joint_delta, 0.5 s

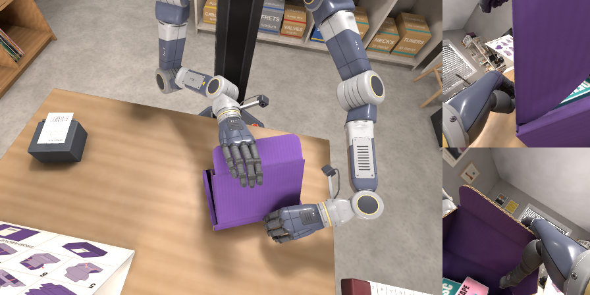R joints 19 14 -53 109 -39 -39 44, 560 -24 956, 78 13 -61, 60 10 79, 96, tips 15 -25 115, 21 119 116, 4 119 117, -13 120 114, -27 113 96. L joints 15 66 -68 20 130 -73 -92, 632 53 806, -2 -48 -87, -21 86 -47, 0, tips 15 -44 123, 22 -53 126, 4 -50 125, -13 -51 122, -28 -53 109. Torso joints 516. Base. Camera 786 -120 1475, -50 6 -86, 3 100 5

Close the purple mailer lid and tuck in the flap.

R473495534425336596656500t500500500i500500500m500500501r500500500l499503497 L498501501496501498498500t500499499i499503499m500500500l500500500 B500500500
